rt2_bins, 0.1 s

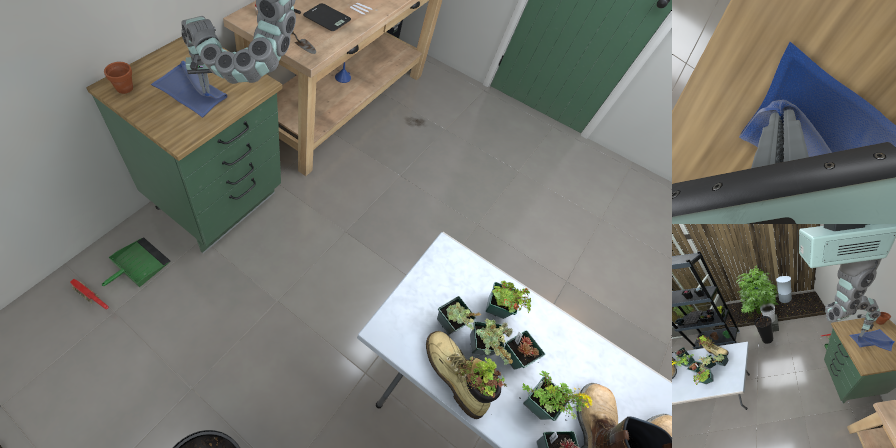R 437 115 980, 0 1 -100, 65 76 0, 4. Base. Camera -885 1018 2268, 30 -47 -83, -78 -63 7

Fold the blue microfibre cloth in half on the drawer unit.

0 127 135 126 128 128 128 255 128 128 128
